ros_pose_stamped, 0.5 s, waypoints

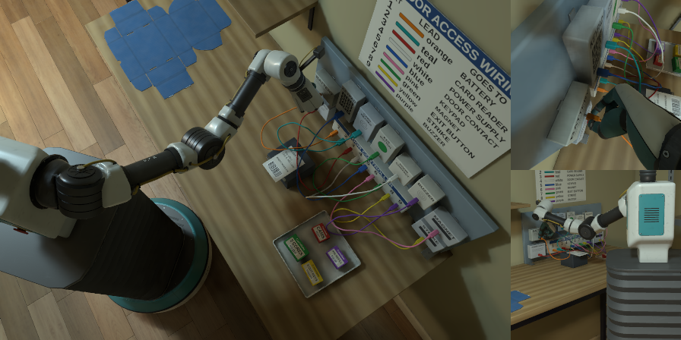R 558 -612 163, 57 -11 -82, -63 -70 -35, 1, tips 14 35 124, 16 59 127, 6 44 66, -10 42 59, -21 41 53. Base. Camera -108 -664 1216, 33 15 -93, 29 -95 -5
pose: {position: {x: 0.5584, y: -0.6117, z: 0.1625}, orientation: {x: -0.872, y: 0.384, z: -0.295, w: 0.069}}
gripper: {position: 0.0015}
thumb: {thumb_x: 0.0138, thumb_y: 0.0351, thumb_z: 0.1243}
index: {index_x: 0.0157, index_y: 0.0593, index_z: 0.1265}
middle: {middle_x: 0.0064, middle_y: 0.0439, middle_z: 0.0664}
ring: {ring_x: -0.0102, ring_y: 0.0418, ring_z: 0.0587}
little: {little_x: -0.0213, little_y: 0.0407, little_z: 0.0535}
base: {forward: 0.0000, left: 0.0000, turn_left: 0.000}

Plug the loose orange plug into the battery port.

pose: {position: {x: 0.5541, y: -0.6094, z: 0.1629}, orientation: {x: -0.867, y: 0.393, z: -0.298, w: 0.067}}
gripper: {position: 0.0000}
thumb: {thumb_x: 0.0148, thumb_y: 0.0370, thumb_z: 0.1233}
index: {index_x: 0.0167, index_y: 0.0542, index_z: 0.1245}
middle: {middle_x: 0.0065, middle_y: 0.0438, middle_z: 0.0708}
ring: {ring_x: -0.0101, ring_y: 0.0408, ring_z: 0.0628}
little: {little_x: -0.0207, little_y: 0.0397, little_z: 0.0571}
